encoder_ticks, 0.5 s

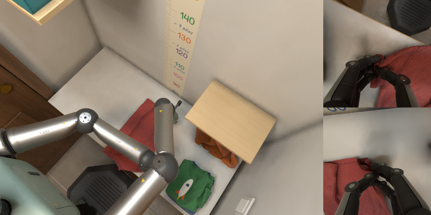R joints 91 10 -120 58 -59 7 -127, 686 -117 51, 17 -1 -99, 0 -100 1, 0, tips 0 -6 144, 23 -5 144, 0 11 148, -23 -5 144. L joints 77 -21 -104 65 -74 -11 106, 422 -201 18, 6 -4 -100, -33 94 -6, 0, tips 0 4 142, 23 -2 143, 0 -13 147, -23 -2 143. Torso joints 743. Base. Camera 372 -292 1176, 28 21 -94, 62 -78 1
3079,2159,687,2712,1378,2132,604,0,0,-6,144,23,-5,144,0,11,148,-23,-5,144,2919,1811,868,2787,1203,1918,3249,0,0,4,142,23,-2,143,0,-13,147,-23,-2,143,743,0,0,2048

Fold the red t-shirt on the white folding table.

3079,2159,687,2713,1377,2131,605,0,0,6,139,23,-5,144,0,-2,144,-23,-6,143,2926,1903,904,2910,1242,1903,3235,0,0,-5,137,23,-1,143,0,0,143,-23,-2,144,743,0,0,2048
